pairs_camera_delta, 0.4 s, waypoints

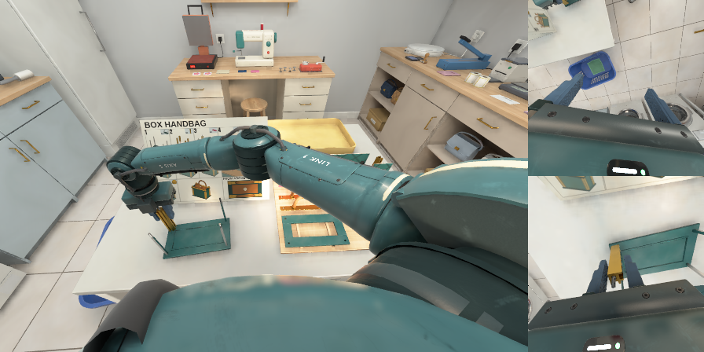R -300 118 571, 0 70 71, 99 -11 11, 29. L -547 21 202, 0 69 72, -39 66 -64, 110. Base. Head -29 46. Camera 585, 0 -70 -72

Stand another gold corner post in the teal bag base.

R: position x=+0 y=-5 z=-6 rotation rx=-0.1 ry=+0.0 rz=+0.0 grip=+2 | L: position x=+0 y=+0 z=+0 | head pan=+0.1 tilt=+0.0
